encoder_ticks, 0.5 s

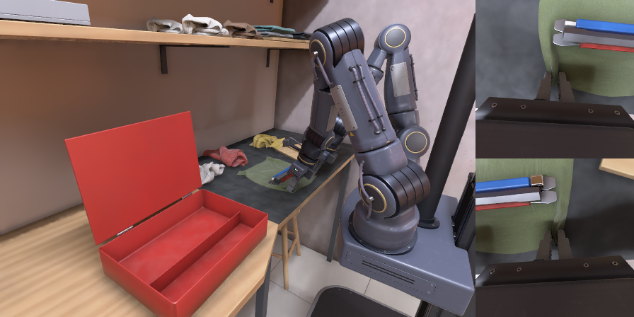R joints -30 23 -15 141 -84 20 100, 345 -158 16, 34 -4 -94, -10 -100 0, 10. L joints -31 36 8 128 -74 32 98, 363 23 16, 34 -3 -94, -9 -100 0, 11. Torso joints 441. Base. Camera 57 845 471, 51 -77 -38, -83 -56 2
1707,2307,1874,3656,1092,2280,3182,10,1699,2461,2137,3504,1203,2414,3160,11,441,0,0,2048

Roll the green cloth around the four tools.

1709,2311,1873,3654,1086,2276,3187,1,1701,2463,2135,3503,1200,2409,3162,7,440,0,0,2048
